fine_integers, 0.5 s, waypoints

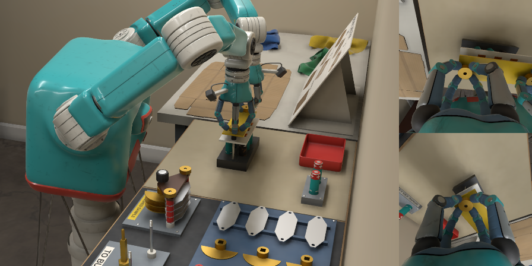R 389 -40 918, 0 0 -100, -3 100 0, 23, tips 0 -18 123, 20 0 123, 0 19 124, -18 0 123. L 418 92 918, 0 0 -100, 65 -76 0, 24, tips 0 18 123, 18 0 124, 0 -20 123, -19 0 123. Base. Camera 401 -1384 1536, -7 90 -43, 100 8 1
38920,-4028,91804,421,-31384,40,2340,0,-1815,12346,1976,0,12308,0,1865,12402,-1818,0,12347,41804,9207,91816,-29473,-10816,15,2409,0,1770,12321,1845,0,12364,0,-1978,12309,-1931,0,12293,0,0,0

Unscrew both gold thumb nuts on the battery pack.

38839,-3903,91765,10582,-29548,44,512,0,-383,11609,-3,0,11267,0,-326,11253,252,0,11215,41803,9263,91786,-24421,-19745,53,585,0,720,11867,230,0,11582,0,-462,11651,-479,0,11665,-9,0,0
